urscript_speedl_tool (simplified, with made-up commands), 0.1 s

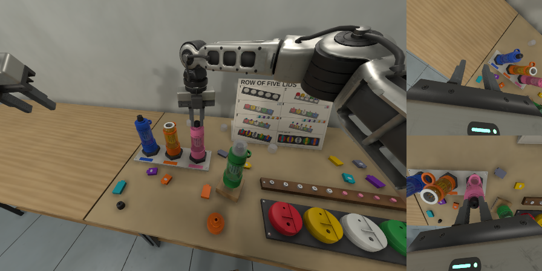R -22 273 400, 0 100 0, 100 0 9, 21. L -402 155 298, -13 86 48, 96 0 27, 39. Base. Head -5 40. Camera 1268, 0 64 77, 100 0 0

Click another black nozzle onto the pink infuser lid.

right: speedl(in_tool([0.005, -0.003, -0.046, 0.00, 0.00, 0.00]), a=5)
right: rq_move(252)
left: speedl(in_tool([0.000, 0.000, 0.000, 0.00, 0.00, 0.00]), a=5)
left: rq_move(165)
set_base([0.000, 0.000, 0.00])
set_head([0.00, 0.00])
